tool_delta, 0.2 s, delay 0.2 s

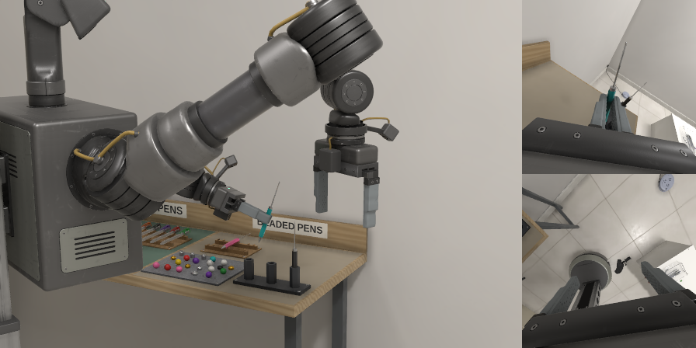R 140 362 1344, 0 100 0, 59 0 -81, 110. L 6 500 1814, 89 39 -26, -19 -21 -96, 11. Camera 640, 0 21 98, 100 1 0

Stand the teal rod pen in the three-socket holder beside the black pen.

R500500500 L487551525476528529498
